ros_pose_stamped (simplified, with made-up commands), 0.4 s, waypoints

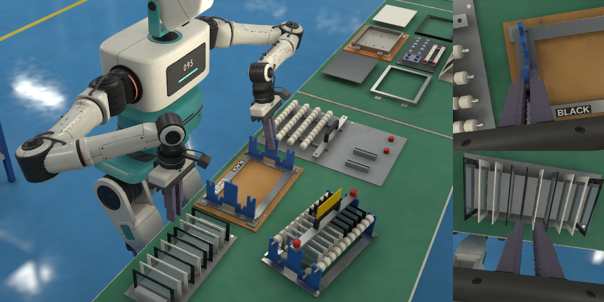R 339 -355 174, 0 0 -100, 0 -100 0, 15. L 367 165 82, 25 0 -97, 0 -100 0, 6. Base. Camera 937 -1163 1116, -39 70 -60, 86 51 3
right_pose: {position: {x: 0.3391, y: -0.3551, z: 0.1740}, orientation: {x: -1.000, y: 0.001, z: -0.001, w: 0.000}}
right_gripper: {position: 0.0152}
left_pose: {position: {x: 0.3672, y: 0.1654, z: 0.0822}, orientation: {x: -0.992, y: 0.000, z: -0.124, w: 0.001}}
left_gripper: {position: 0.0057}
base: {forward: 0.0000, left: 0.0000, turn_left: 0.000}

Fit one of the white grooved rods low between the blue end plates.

right_pose: {position: {x: 0.3393, y: -0.3550, z: 0.1740}, orientation: {x: -1.000, y: 0.001, z: -0.001, w: 0.000}}
left_pose: {position: {x: 0.3673, y: 0.1654, z: 0.0812}, orientation: {x: -0.992, y: 0.000, z: -0.125, w: 0.001}}
left_gripper: {position: 0.0367}
